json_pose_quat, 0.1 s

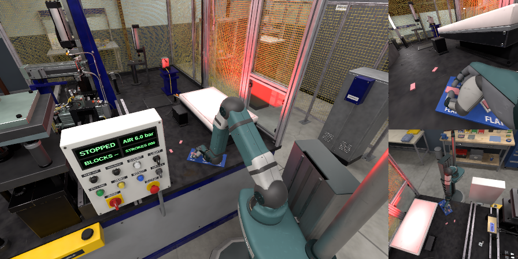R 315 -495 27, 72 -29 -63, -39 -92 -2, 4, tips 18 32 107, 18 59 109, 7 44 67. Base. Camera 357 414 871, -5 -81 -58, -100 7 -1
{"arm": {"position": [0.315, -0.495, 0.027], "rotation": [0.078, 0.883, -0.183, 0.425], "gripper": 0.004, "thumb": [0.018, 0.032, 0.107], "index": [0.018, 0.059, 0.109], "middle": [0.007, 0.044, 0.067]}, "base": [0.000, 0.000, 0.000]}

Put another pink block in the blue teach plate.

{"arm": {"position": [0.304, -0.489, 0.021], "rotation": [0.082, 0.880, -0.191, 0.428], "gripper": 0.000, "thumb": [0.018, 0.035, 0.105], "index": [0.018, 0.056, 0.107], "middle": [0.006, 0.044, 0.066]}}
